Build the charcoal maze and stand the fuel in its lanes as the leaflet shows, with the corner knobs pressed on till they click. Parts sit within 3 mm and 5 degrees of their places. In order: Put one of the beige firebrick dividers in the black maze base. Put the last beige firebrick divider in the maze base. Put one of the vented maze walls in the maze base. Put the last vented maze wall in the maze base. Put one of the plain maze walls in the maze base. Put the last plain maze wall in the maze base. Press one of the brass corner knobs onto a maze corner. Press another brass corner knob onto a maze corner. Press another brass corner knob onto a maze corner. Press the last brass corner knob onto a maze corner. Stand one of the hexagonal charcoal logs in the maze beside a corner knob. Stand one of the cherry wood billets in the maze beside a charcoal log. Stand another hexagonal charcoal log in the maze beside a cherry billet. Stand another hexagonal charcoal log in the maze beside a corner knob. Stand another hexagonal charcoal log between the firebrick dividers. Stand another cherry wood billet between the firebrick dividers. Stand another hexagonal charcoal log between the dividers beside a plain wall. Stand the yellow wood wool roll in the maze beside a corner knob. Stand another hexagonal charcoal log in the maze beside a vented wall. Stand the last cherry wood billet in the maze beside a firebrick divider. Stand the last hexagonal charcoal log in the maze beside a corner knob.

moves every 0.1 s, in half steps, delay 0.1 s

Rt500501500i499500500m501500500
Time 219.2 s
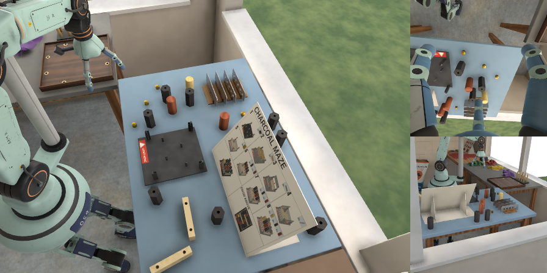C557 R408663431500600501517499598142t500418647i571541647m429541647e387583349

R506498495502502504500t500512500i490494500m510494500
R518494485504506509500
R533494465506514513500t500510499i491495499m509495499
R546496442504520514500t500507499i491495499m509495499
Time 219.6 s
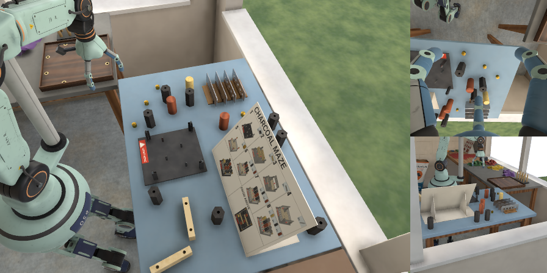C557 R410663429496600503521498598125t500429647i561535647m439535647e388583347

R550500422501524506500t500506500i490495500m510494500
R549508410496528500500t500505500i490494500m510494500
R546512407493528494500t500506500i489494500m511494500
R546514407494526492500t500507500i490494500m510494500
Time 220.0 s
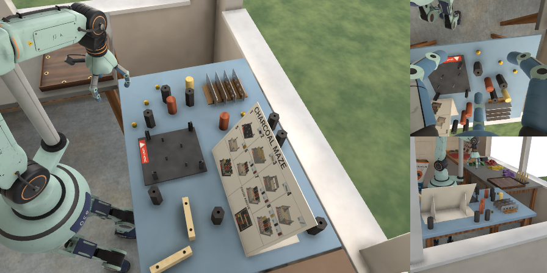C557 R420664412492600504539499592103t500437647i550529647m450529647e386582336

R546514407494526492500t500508500i490494500m510494500
R546512407493526494500t500509500i490494500m510494500
R548512408496524495500t500509500i490494500m510494500
R550512407496524495500t500509500i490494500m510494500
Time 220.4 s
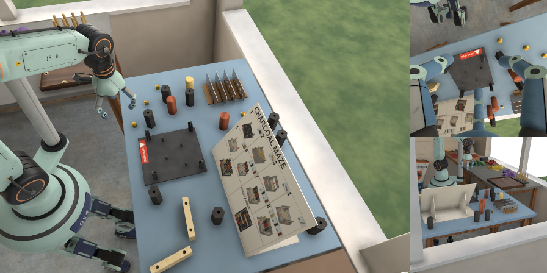C557 R430667392497600502556500583077t500447646i538522647m462522647e380581327

R548512408496522495500t500511500i496497500m504498500
R548514408497522497500t500512500i496497500m505498500
R551512409497522497500t500512500i497498500
R552512406497520497500t500503499i492496498m507496498
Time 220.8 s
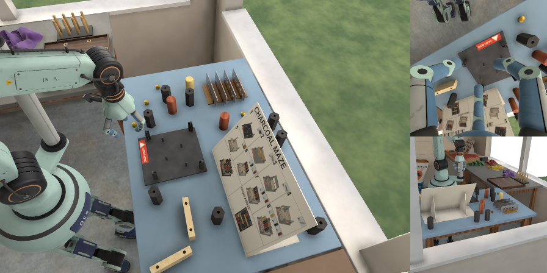C557 R441670372499600502569499572057t500461647i531517647m470518647e375580324

R553512408497520499500t500513496i480489492m520488492
R553512408497520499500t500506499i493496498m507496498
R552514406497520499500t500514496i488493495m512493495
R550514407497520499500t500496502i512507504m488507504
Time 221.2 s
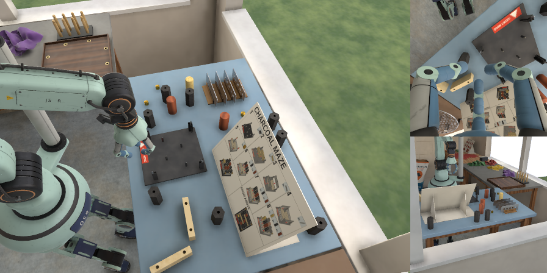C557 R452672352499600501579500561030t500472644i517510643m483510643e374580327

R550514407497522499500
R550514407497524499500t500492503i512507504
R548516408497524499500
R545516411497522499500
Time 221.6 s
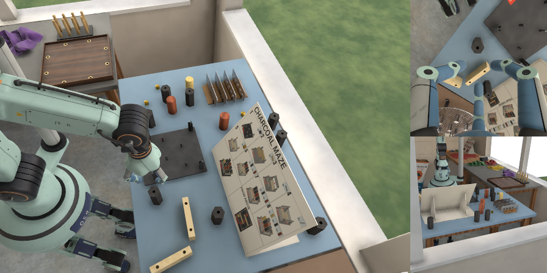C557 R462675332499600501588500547048t500468646i528516646m472516646e381581329

R537514426497518499500
R526510446497514499500
R515506471497508499500
R506502489497504499500
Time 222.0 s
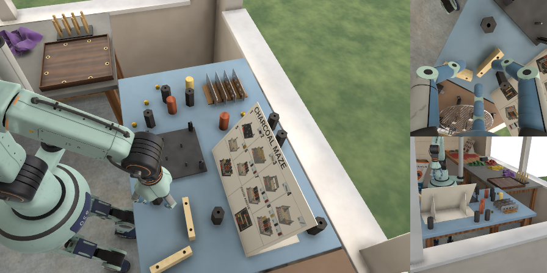C557 R469677318500600501593500536050t500467647i528516646m471517646e390583328

hold
hold
R503502501
R513510501500502500500
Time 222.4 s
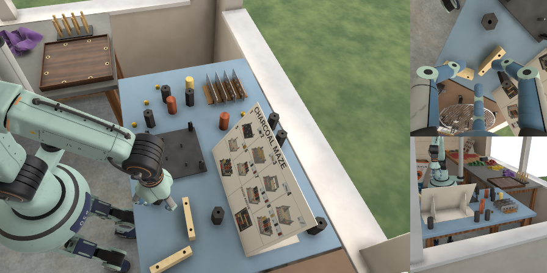C557 R470678317500600500594500535050t500467647i528516646m471517646e390583328

R526520499500506500500
R545534497500510500500
R560548497500512500500
R569560497500512500500
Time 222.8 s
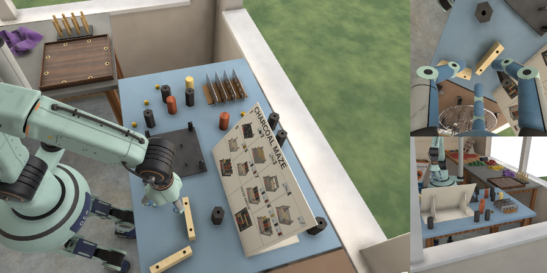C557 R477683317499600500596500530050t500467647i528516646m471517646e397585327

R567566498499512498500
R552574498499510498500
R535574500499508498500
R519560498
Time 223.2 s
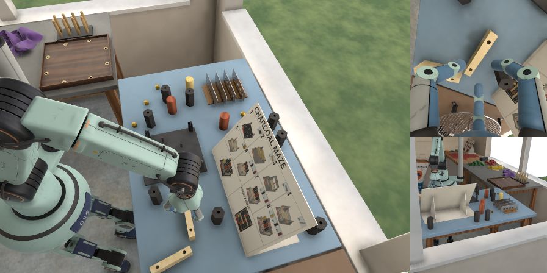C557 R490698316499600500598501522050t500467647i528516646m471517646e414592326

R508542499501502497500
R500522500
R498506501
hold
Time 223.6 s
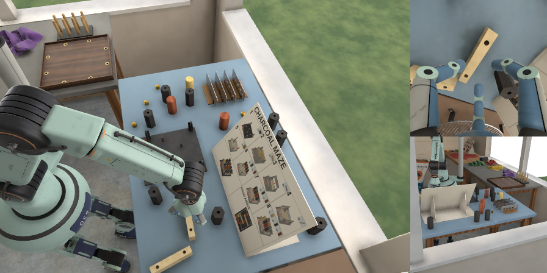C557 R491706316500600500598500520050t500467647i528516646m471517646e420596325

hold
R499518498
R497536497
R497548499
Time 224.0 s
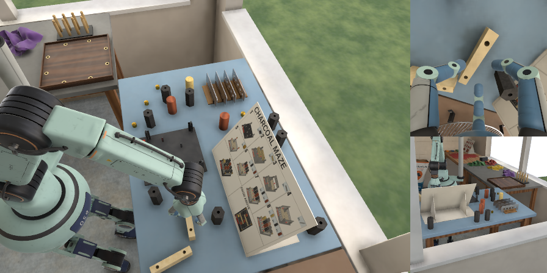C557 R491708316500600500598500520050t500467647i528516646m471517646e420596325

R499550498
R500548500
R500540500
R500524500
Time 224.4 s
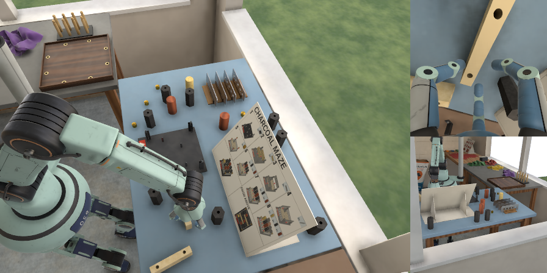C557 R491718316500600500598500520050t500467647i528516646m471517646e425600324

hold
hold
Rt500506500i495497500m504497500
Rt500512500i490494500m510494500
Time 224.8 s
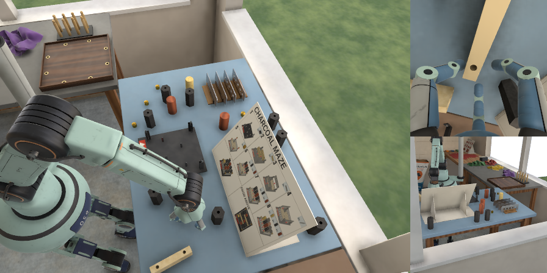C557 R491720316500600500598500520050t500467647i528516646m471517646e426601324

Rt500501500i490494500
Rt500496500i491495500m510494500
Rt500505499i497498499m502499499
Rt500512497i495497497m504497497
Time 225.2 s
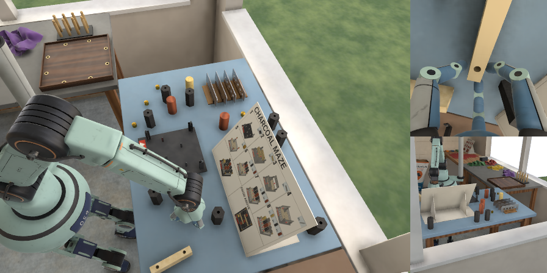C557 R491720316500600500598500520031t500470647i518510647m482510646e426601324

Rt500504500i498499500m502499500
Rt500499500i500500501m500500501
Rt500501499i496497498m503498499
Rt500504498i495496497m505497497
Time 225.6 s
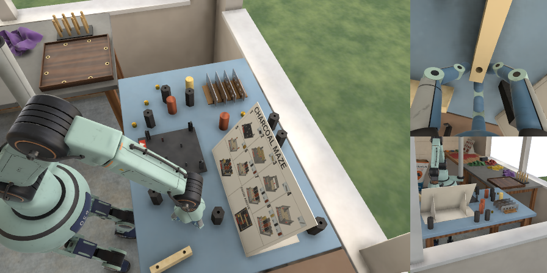C557 R491720316500600500598500520025t500476646i516510646m484509646e426601324

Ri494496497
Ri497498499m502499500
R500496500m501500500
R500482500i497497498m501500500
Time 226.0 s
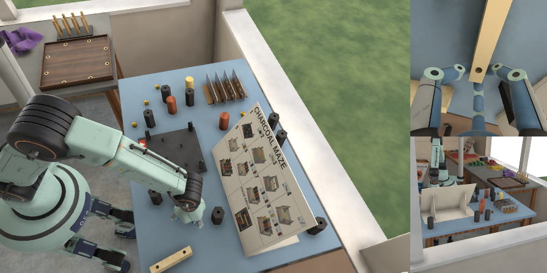C557 R491720316500600500598500520019t500478645i514509645m488507644e426601324

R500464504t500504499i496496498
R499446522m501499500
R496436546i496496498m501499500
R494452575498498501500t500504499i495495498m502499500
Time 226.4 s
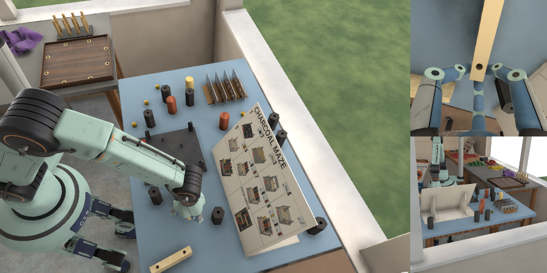C557 R491712319500600500598500520018t500478645i514509645m489506644e423598325

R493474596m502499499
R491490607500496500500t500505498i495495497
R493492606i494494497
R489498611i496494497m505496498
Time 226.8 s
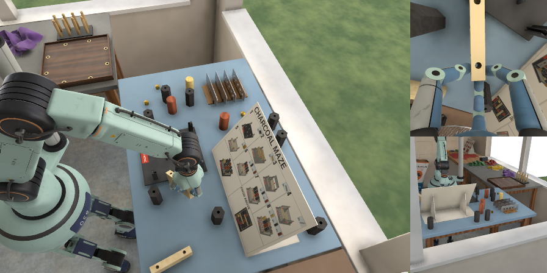C557 R490706339501600499597499522020t500479645i512510646m486509645e418595332

R489500615501498502500t500504500i493493496m507493497
R489498612503498501500t500505499i487494494m503493498
R488498609503498501500
R488498604504500500500
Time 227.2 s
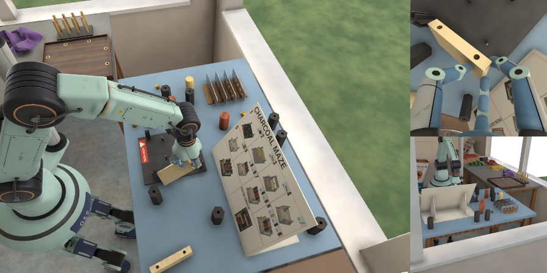C557 R488705362500600498597501525028t500478646i527511651m494515643e419595340

R491502592i489495495m500495500
R497512561t500502500
R498524529t500496502i506503503m495503503
R499518512t500499501i502501501m499501501
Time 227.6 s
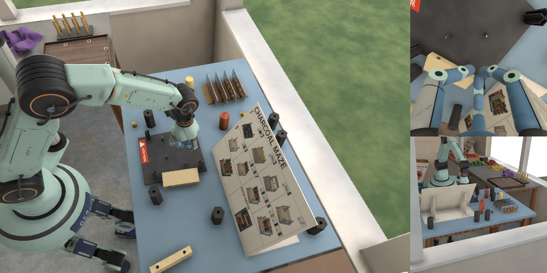C557 R486706379500600499597500525007t500484644i507504643m492505643e420598347

Rt500499502i507504503m494504503
R500500500
Rm496502502
R499500498500498500500t500494500i507504501m493504501
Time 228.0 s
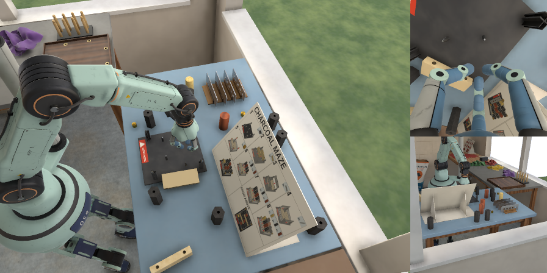C557 R486708380500600500597500525017t500483646i514508646m486508646e421598348

R499496487498486501500t500482500i516510500m483509500
R499492474498472501500t500471500i525515500m474515500
R499488459498456501500t500472500i526515500m474515500
R497484449497446499500
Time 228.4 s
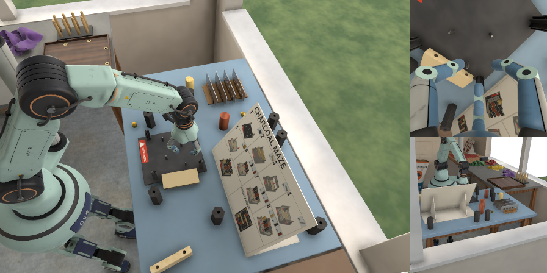C557 R486707376500600499592501539062t500460647i533519647m467519647e420598347

R497482444496442500500
R496482443495440502500
R497482444495440502500t500499500
R497484444495440502500
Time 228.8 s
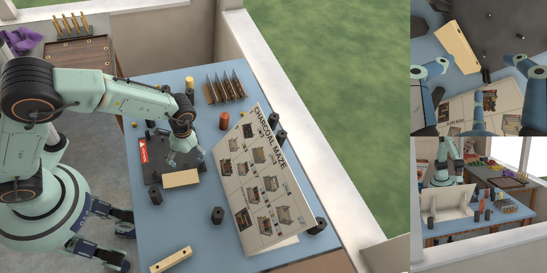C557 R485703364501600496567503574089t500448647i546526647m454526647e417594342

R497484444495442502500
R498484446495442504500
R497484444495440504500
R497484444495440504500
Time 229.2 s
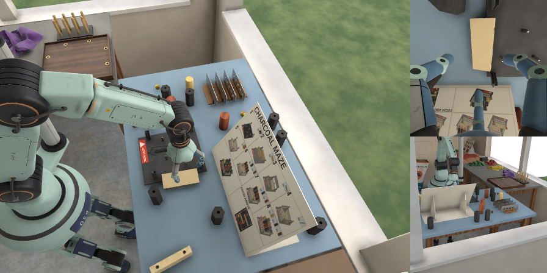C557 R484700352501600493529506596090t500447647i546527647m454527647e413592338

R498484446495442504500
R497488449495446504500
R499504463495462504500
R500518480496478502500
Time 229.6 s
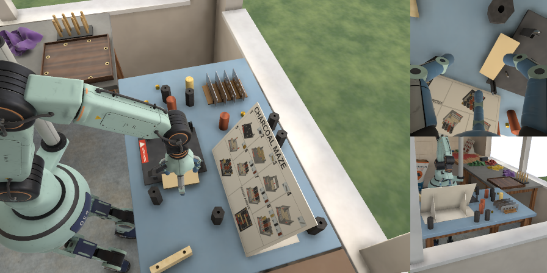C557 R484697341502600491488510599090t500447647i546527647m454527647e410590334

R501516493498490501500
hold
hold
Rt500499500
Rt500491500i508504500m492505500
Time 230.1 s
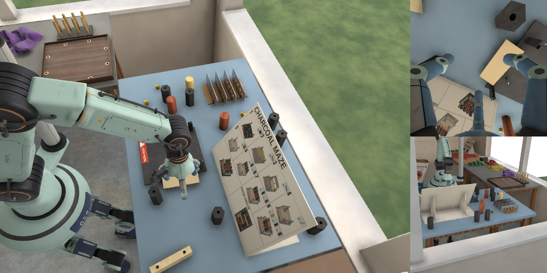C557 R484699339502599490481511598090t500447647i546527647m454527647e411590334

Rt500472497i525514497m475514497
Rt500455488i539522489m461522489
Rt500456482i539523483m461522483
Ri527516484m473516484
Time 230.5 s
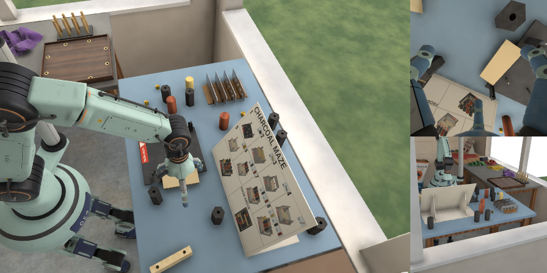C557 R484699339502599490481511598142t500410640i576544642m424544642e411590334

Rt500488491m487508490
hold
Rt500496495
hold
